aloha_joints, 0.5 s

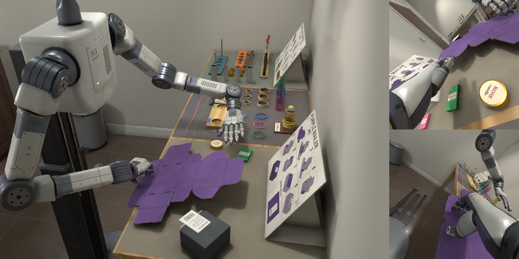R joints -20 27 -38 112 56 -44 -66, 205 8 837, 4 31 -95, 10 95 31, 41, tips 16 18 124, 21 74 126, 4 74 125, -12 75 122, -27 77 109. L joints 26 31 -20 56 97 -79 -107, 538 258 876, 15 -35 -92, 0 93 -36, 29, tips 57 -103 75, 27 -143 98, 5 -153 102, -17 -144 99, -40 -121 88. Torso joints 861. Base. Camera 674 -1061 1765, -19 83 -53, 98 20 -3
[0.459, 0.548, -0.349, 0.975, 1.692, -1.384, -1.874, 0.31, 0.057, -0.103, 0.075, 0.027, -0.143, 0.098, 0.005, -0.153, 0.102, -0.017, -0.144, 0.099, -0.040, -0.121, 0.088, -0.356, 0.466, -0.668, 1.961, 0.976, -0.767, -1.145, 0.43, 0.016, 0.018, 0.124, 0.021, 0.074, 0.126, 0.004, 0.074, 0.125, -0.012, 0.075, 0.122, -0.027, 0.077, 0.109, 0.861, 0.000, 0.000, 0.000]

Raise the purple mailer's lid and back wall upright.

[0.500, 0.405, -0.372, 0.703, 1.647, -1.319, -2.074, 0.31, 0.057, -0.103, 0.075, 0.027, -0.144, 0.097, 0.005, -0.153, 0.102, -0.018, -0.144, 0.098, -0.040, -0.122, 0.085, -0.355, 0.468, -0.667, 1.958, 0.982, -0.765, -1.150, 0.47, 0.014, 0.015, 0.125, 0.021, 0.074, 0.126, 0.004, 0.074, 0.125, -0.012, 0.075, 0.122, -0.027, 0.076, 0.109, 0.861, 0.000, 0.000, 0.000]
